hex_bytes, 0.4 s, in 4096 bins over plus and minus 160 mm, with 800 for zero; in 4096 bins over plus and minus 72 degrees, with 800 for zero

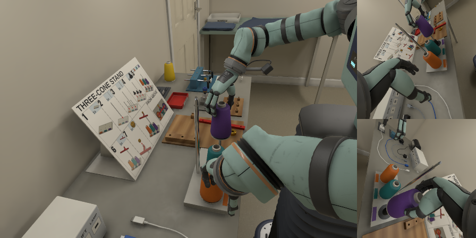R 102 373 596, 0 100 0, -88 0 -48, 44, tips 13 11 104, 20 67 105, 5 67 105. L 56 385 301, 0 100 0, 40 0 -92, 62, tips 13 -2 105, 20 -77 106, 5 -76 105. Base. Camera 587, -4 55 83, 100 7 0

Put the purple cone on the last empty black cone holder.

7EE7F3A08800800800A458008008008008008008008008008008008008008008003A1800800800800800800800800800800800800
